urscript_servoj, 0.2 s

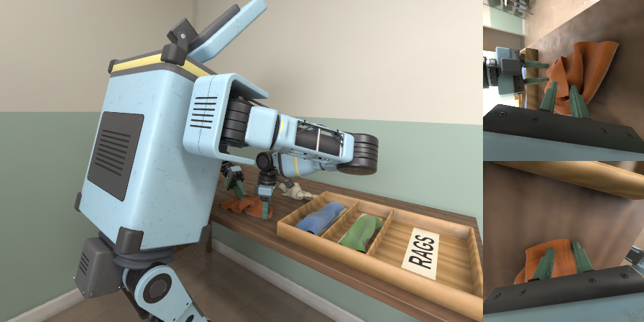R joints 92 44 -103 129 66 -79 -27, 320 -161 853, 0 0 -100, -90 -43 0, 36. L joints 94 34 -110 109 122 -26 24, 340 -25 882, -24 -78 -57, 17 55 -82, 25. Torso joints 469. Base. Camera -368 -630 1246, 74 64 -22, 66 -75 2
servoj([1.6113, 0.7637, -1.7945, 2.2574, 1.1450, -1.3824, -0.4640]) # right
rq_move(171) # right
servoj([1.6433, 0.5852, -1.9249, 1.9010, 2.1260, -0.4473, 0.4255]) # left
rq_move(197) # left
set_torso([0.469])
set_base([0.000, 0.000, 0.0000])

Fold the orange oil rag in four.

servoj([1.6090, 0.7595, -1.7958, 2.2439, 1.1529, -1.3789, -0.4768]) # right
rq_move(200) # right
servoj([1.6426, 0.5755, -1.9289, 1.8984, 2.1201, -0.4394, 0.4328]) # left
rq_move(209) # left
